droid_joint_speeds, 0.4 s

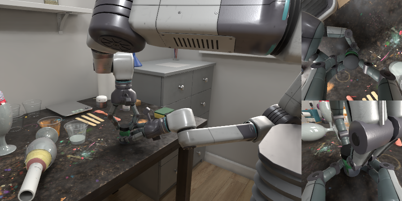R joints 28 1 -56 80 -33 -35 144, 643 137 28, 82 42 -38, 46 -89 0, 33, tips 0 -26 145, 12 24 146, -12 25 146. L joints 105 25 -118 66 -74 69 92, 647 139 71, 0 0 -100, 57 82 0, 29, tips 0 24 145, 12 -23 146, -12 -22 146. Torso joints 216. Camera 87 656 404, 61 -73 -29, -76 -64 2

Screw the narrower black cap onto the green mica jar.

[0.19, 0.25, -0.17, 0.12, 0.54, 0.20, -0.28, 0.85, 0.000, 0.000, 0.000, 0.000, 0.000, 0.000, 0.000, 0.000, 0.000, -0.06, 0.02, 0.11, -0.01, -0.09, 0.05, -2.05, 0.89, 0.000, 0.000, 0.000, 0.000, 0.000, 0.000, 0.000, 0.000, 0.000, -0.001]
